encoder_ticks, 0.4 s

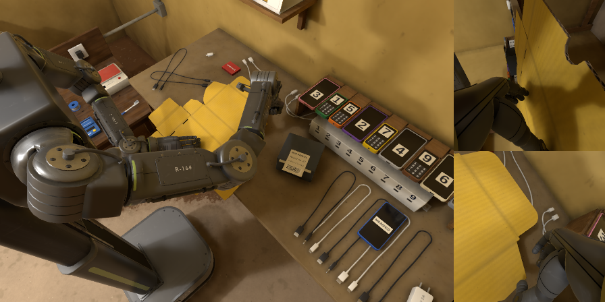R joints 55 18 -60 62 46 -70 22, 608 -109 923, -30 -8 -95, 92 25 -31, 30, tips 13 10 91, 13 69 91, 5 36 62, -8 34 56, -18 33 50. L joints 30 33 -104 108 -54 -70 42, 362 39 861, 81 26 -53, -39 91 -16, 81, tips 9 11 103, 17 -89 104, 3 -89 106, -11 -90 102, -24 -88 86. Torso joints 851. Base. Camera 167 -533 1668, 29 46 -84, 77 -64 -9
2672,2252,1364,2749,2572,1249,2296,30,13,10,91,13,69,91,5,36,62,-8,34,56,-18,33,50,2386,2421,859,3276,1435,1257,2526,81,9,11,103,17,-89,104,3,-89,106,-11,-90,102,-24,-88,86,851,0,0,2048

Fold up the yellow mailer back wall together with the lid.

2620,2273,1354,2807,2540,1266,2336,30,13,10,91,13,69,92,5,36,62,-8,34,56,-18,33,50,2385,2424,862,3275,1438,1263,2527,81,16,10,104,18,-89,104,4,-89,106,-11,-90,102,-24,-88,86,851,0,0,2048
